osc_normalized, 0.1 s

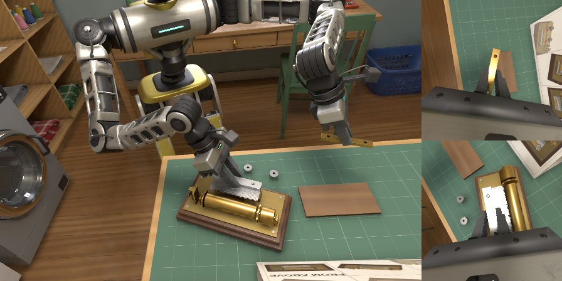R 528 7 895, 34 38 -86, 74 -67 -1, 20. L 574 273 959, 32 36 -87, 74 -67 0, 15. Base. Camera 890 -144 1413, -69 19 -70, 36 93 -10

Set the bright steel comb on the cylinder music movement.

[-0.002, -0.006, -0.016, 0.000, 0.000, 0.000, 0.84, 0.000, 0.000, 0.000, 0.000, 0.000, 0.000, 0.87, 0.000, 0.000, 0.000]
